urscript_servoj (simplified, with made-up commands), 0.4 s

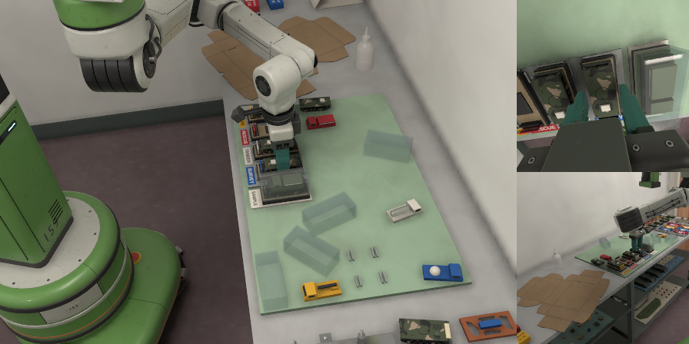R joints -97 80 108 129 -71 -82 -55, 575 156 60, 1 0 -100, 35 -94 0, 46. Torso joints 313. Base. Camera 802 -723 935, -22 67 -71, 97 23 -8
servoj([-1.6873, 1.3992, 1.8842, 2.2447, -1.2375, -1.4335, -0.9658])
rq_move(132)
set_torso([0.313])
set_base([0.000, 0.000, 0.0000])

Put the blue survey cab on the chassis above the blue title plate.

servoj([-1.6251, 1.4599, 1.8062, 2.2383, -1.3388, -1.4533, -0.8574])
set_torso([0.314])
